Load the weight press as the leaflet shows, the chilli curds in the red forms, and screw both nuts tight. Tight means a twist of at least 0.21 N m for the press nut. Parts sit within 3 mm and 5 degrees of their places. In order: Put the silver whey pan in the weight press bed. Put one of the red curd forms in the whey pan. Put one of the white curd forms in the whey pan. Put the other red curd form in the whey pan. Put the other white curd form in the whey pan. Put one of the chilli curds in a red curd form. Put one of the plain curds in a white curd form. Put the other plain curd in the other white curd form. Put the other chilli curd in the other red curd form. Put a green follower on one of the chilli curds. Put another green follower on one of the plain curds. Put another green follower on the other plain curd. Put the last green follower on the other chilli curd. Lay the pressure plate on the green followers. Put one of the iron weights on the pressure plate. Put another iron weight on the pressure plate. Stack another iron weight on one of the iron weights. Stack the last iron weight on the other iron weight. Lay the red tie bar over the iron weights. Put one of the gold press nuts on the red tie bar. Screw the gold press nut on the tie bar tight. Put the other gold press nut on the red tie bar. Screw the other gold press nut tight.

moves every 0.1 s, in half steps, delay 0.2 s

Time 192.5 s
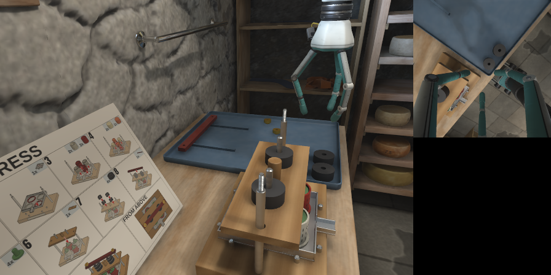C526 R565566411500600500596500472068t500460699i535520700m465521700e622485483

R552612569500502500500e573558550
R548610567500502500500
R544604563
R537590548
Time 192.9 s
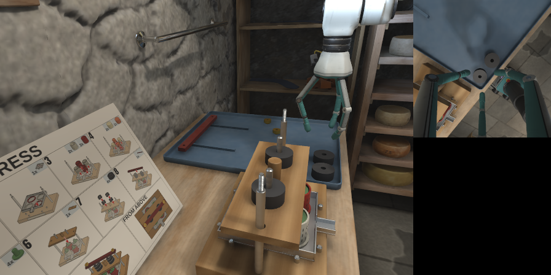C526 R573584423500600500596500471068t500460699i535520700m465521700e632495491

R528570536
R517544519
R510524509502502500500
R504510502
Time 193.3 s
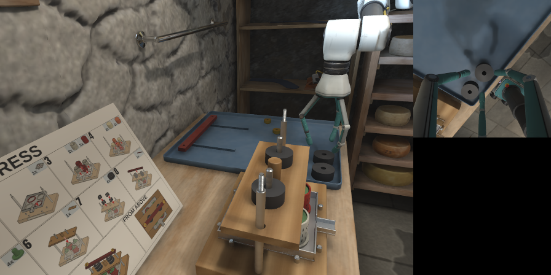C526 R578597430500600500596500471068t500460699i535520700m465521700e639501494

hold
hold
hold
R500508496
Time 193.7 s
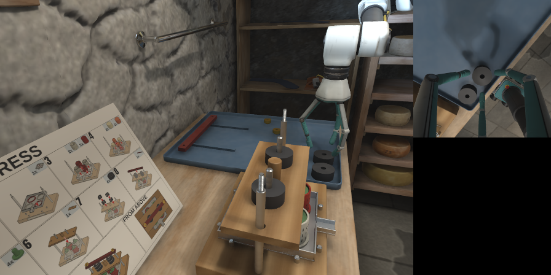C526 R579598431500600500595500470068t500460699i535520700m465521700e639502494

R500518496
R500532498500500502500
R500540498
R502540498
R502536498t500503500i498498500m503498499
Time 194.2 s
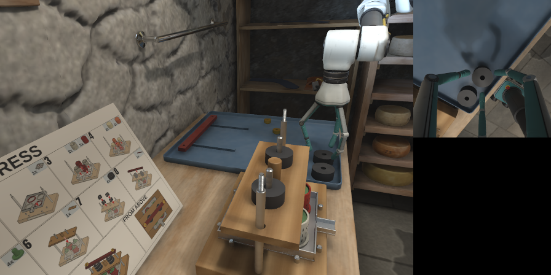C526 R578603430500600500595500470068t500460699i535520700m465521700e639504494

R500522498t500505500i496497500m505497499
R500514498t500505500
Rt500505500i495498500m504498500
Rt500505500i495498500m504498500
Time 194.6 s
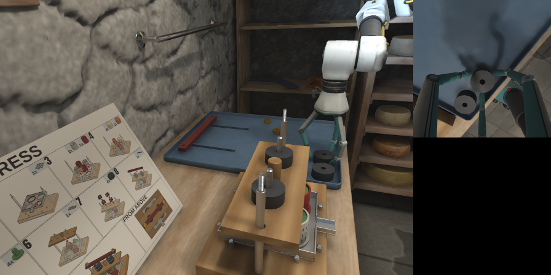C526 R578608430499600500595501470059t500464699i531518700m469518699e639507494

Rt500505500i495498500m504498500
Rt500501500i500499500m503498500
Rt500505499i493495498m506496499
Rt500519495i476486492m522487493
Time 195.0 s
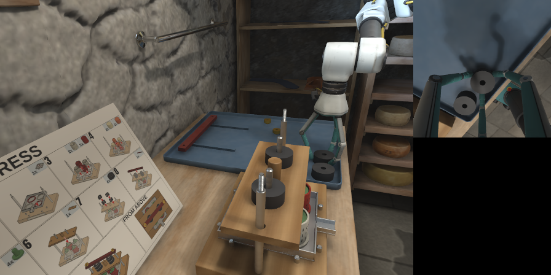C526 R578608430499600500595501470053t500468700i529517700m472517699e639507494

R502488498t500532489i461477484m537479485
R502472498t500535488i456475481m542476482e508480506
R497444488i457474481m542477482
R488416471t500531490i457472481
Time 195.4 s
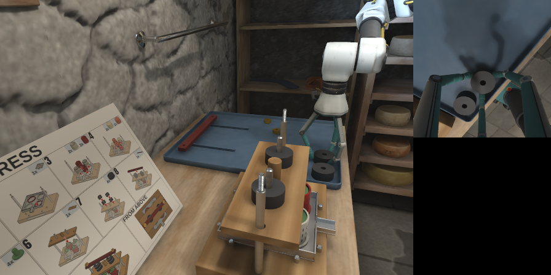C526 R579607431500600500595500470048t500472698i527518699m474515699e639507494

R477396449
R466390428
R459394411
R456400399e417454447
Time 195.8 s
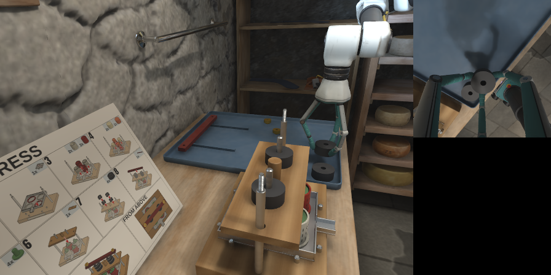C526 R575594425499600500595501470048t500472698i527517699m474515699e634500492

R452408393500500498500m542478482e415452443
R448410391e412450431
R448416389e414454425
R444418389e418458421
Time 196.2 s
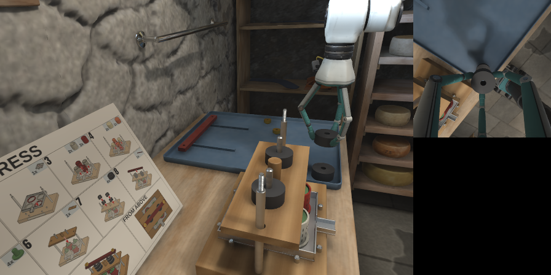C526 R568579409500600500595500470048t500472698i527517699m474515699e620493482

R443422386i457472481m543479482e421464415
R441426386e425464411
R434428388e430464404
R430434388e432466396
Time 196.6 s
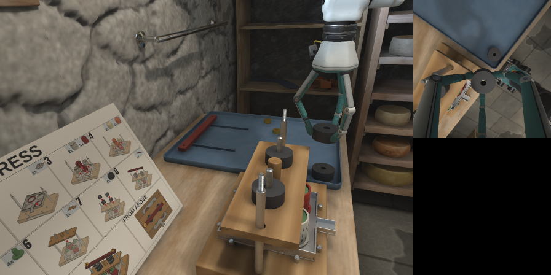C526 R558567391500600500595500470048t500472698i528517699m475516699e607486468

R422440389
R416448391i456474481m541478482
R408458394
R400470400
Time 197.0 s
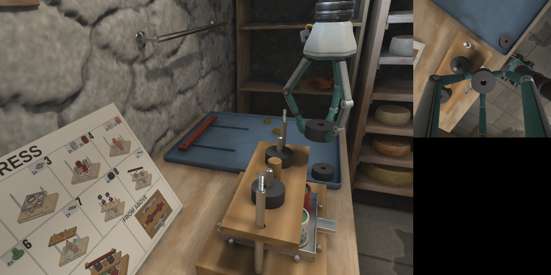C526 R546558374500600500595500470048t500472698i528516699m475516699e596481451

R395482406e456502369
R395490412e462508366
R404494422e471508372
R424500437e480510391
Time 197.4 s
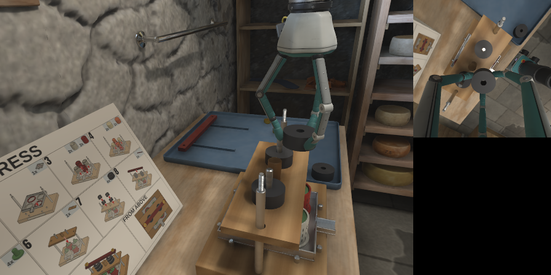C526 R530555359501600500595499470048t500472698i528517699m475516699e588481429

R448502459
R473504478
R490502491
R500502498
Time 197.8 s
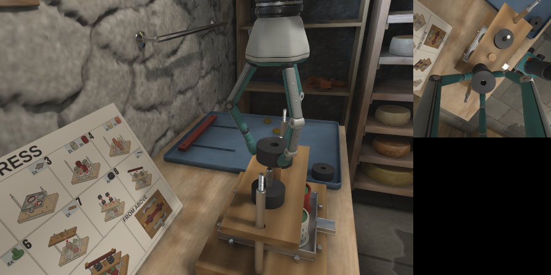C526 R519556350501600500595499470048t500472698i528517699m475516699e586483415

R502502500
hold
hold
Ri456475481m542479482
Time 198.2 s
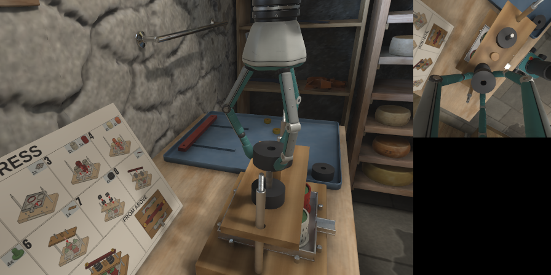C526 R519557350500600500595500470048t500472698i528517699m475516699e585484415

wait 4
R504494498
hold
R504494500
hold
Rt501530491
hold
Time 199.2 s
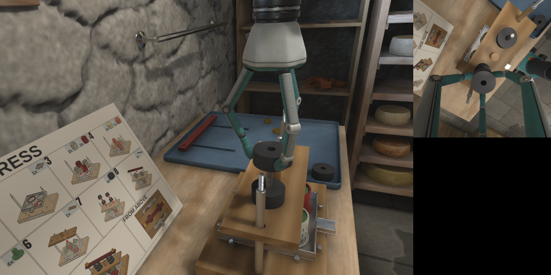C526 R519557350500600500595500470048t500472698i528517699m475516699e585484415

hold
R502500498
R502504498
R502514498
R502524498
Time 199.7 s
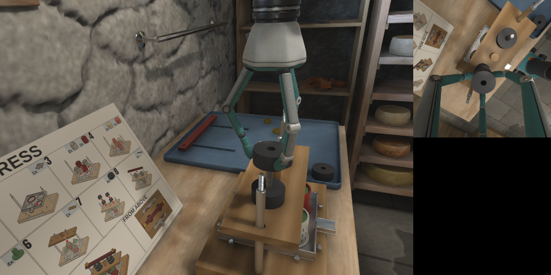C526 R519557351500600500595500470048t500472698i528517699m475516699e585484415

R502540498
R502548498
R502548498t501530491i455475480m543479481
R502540498
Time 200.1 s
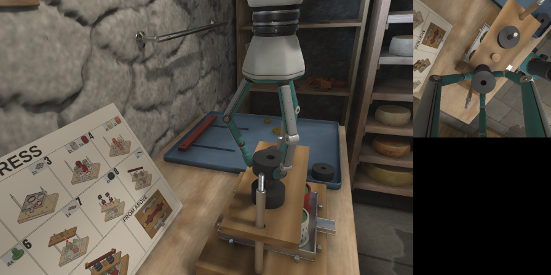C526 R519563350500600500595500470048t500472698i528517699m475516699e585487415

R502524498
hold
hold
hold
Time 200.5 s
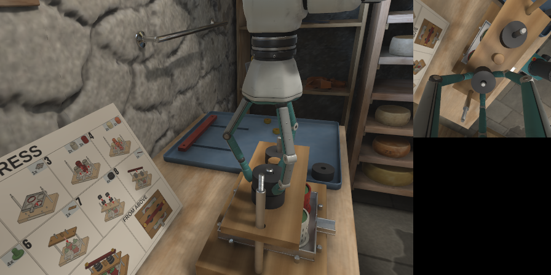C526 R519569350500600500595500470048t500472698i528517699m475516699e585491415

R502498498t500515496i476487493m523489493
Rt500499500i500500501m500500501
R502496498i501500500m499500500
R504490498t500499500i501501500m499501500
R504476498t500499500i501501500m499501500
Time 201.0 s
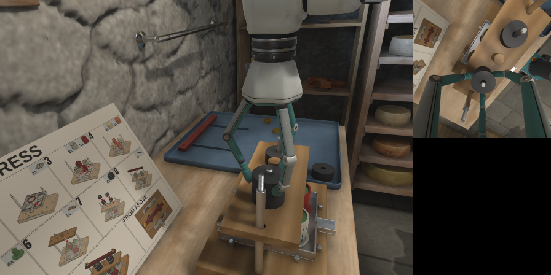C526 R519569350500600500595500470051t500470698i529518700m474517699e585491415

R508460502t500498500i501501500m499501500
R533450522t500493501i505503500m494503500e508468543
R561450548t500495501i502501500m497501500e517460587
R590458573t500493501i504501500m495502500
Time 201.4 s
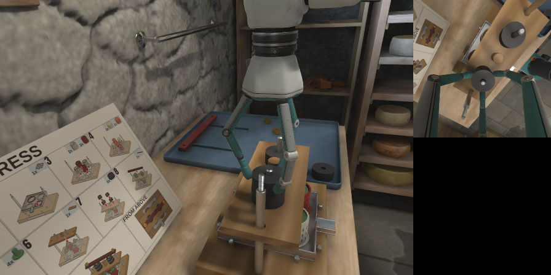C526 R519565350500600500595500470056t500467698i531519700m472518699e585488417

R609468589500498500500t500497500i502500500m497501500
R617478595m497501500
R618488597500496498500e556484640
R614502599
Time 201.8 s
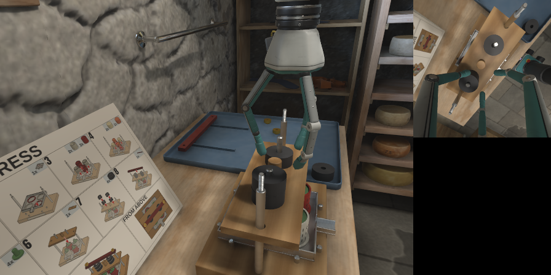C526 R533559362499600500595501470067t500460699i535520700m466520699e590483438

R610518603
R600538604500498498500
R590556605
R578574603500496498500e574538603
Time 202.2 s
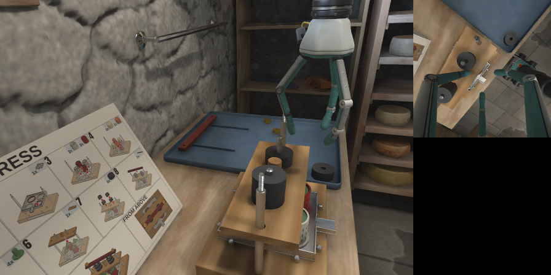C526 R550560378499600500596501472067t500460699i535520700m466520699e600483459

R566586600
R556596595
R551602593502498498500
R545608585
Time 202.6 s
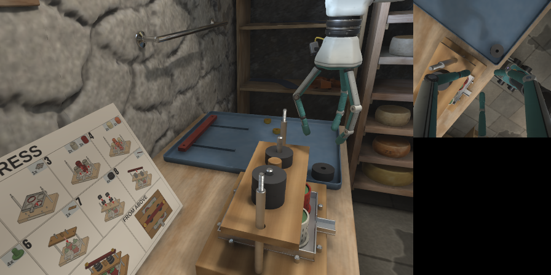C526 R562572395499600499596501473067t500460699i535520700m466520699e612490475

R542612575502498500500
R531600554
R520582533500498500500
R509552515e514524509
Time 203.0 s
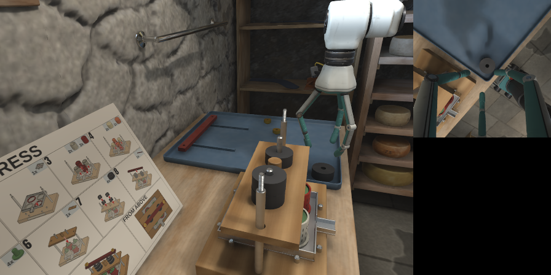C526 R569589409500600500597500474067t500460699i535520700m466520699e622499483

R504530504
hold
hold
hold
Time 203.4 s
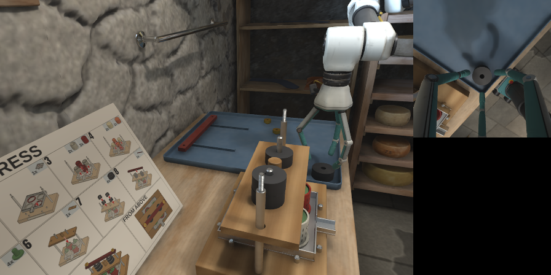C526 R571598412500600500597500475067t500460699i535520700m466520699e623502484

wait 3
R500498496
hold
hold
R500498498
hold
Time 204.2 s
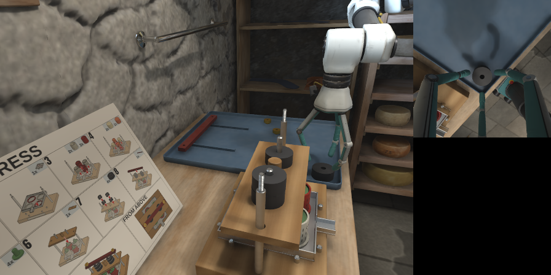C526 R571598412500600500597500475067t500460699i535520700m466520699e623503484

hold
R500508498
R500520496
R500534496
R500540496
R500540498
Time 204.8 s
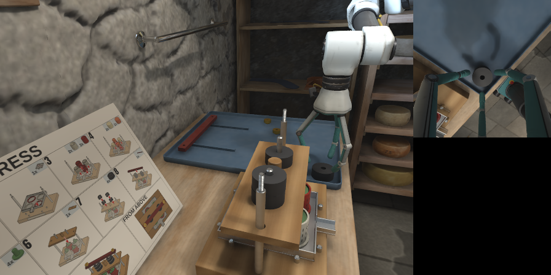C526 R571601412500600500597500475067t500460699i535520700m466520699e622504484

R502534498t500502500i497499500m502499500
R502524498t500505500i495498500m504498500
Ri495497500
Rt500505500i496497500m504497500
